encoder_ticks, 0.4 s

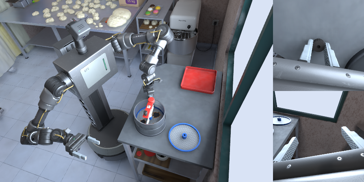R joints -16 48 28 141 -32 -24 -134, 478 -374 182, 95 29 -7, 30 -86 42, 110. L joints 112 23 -126 126 -57 0 57, 420 192 15, 0 0 -100, 77 -64 0, 28. Torso joints 669. Camera 1002 -468 1066, -50 45 -74, 76 64 -11
1866,2594,2363,3653,1686,1775,520,110,3317,2314,609,3487,1403,2054,2697,28,669

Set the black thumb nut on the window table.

1866,2594,2363,3653,1686,1775,520,110,3317,2315,609,3487,1403,2054,2696,44,669
